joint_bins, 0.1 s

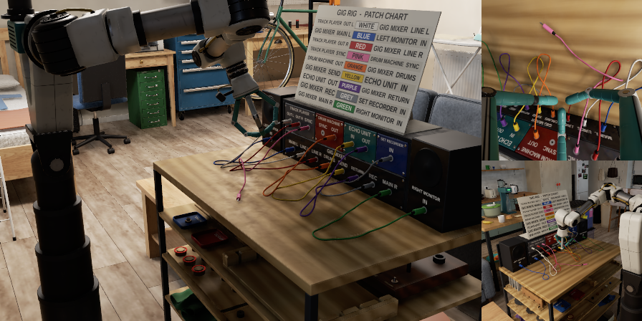R joints 104 27 -116 115 76 -83 26, 579 -108 122, 26 -28 -93, 47 87 -13, 16, tips 0 -15 167, 13 7 168, -12 7 167. Torso joints 416. Base. Camera -212 -1421 569, 45 84 -31, 88 -48 -2

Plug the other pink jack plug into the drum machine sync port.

128 129 129 131 131 125 144 24 128 128 128 128 128 128 128 128 128 128 128 128 128
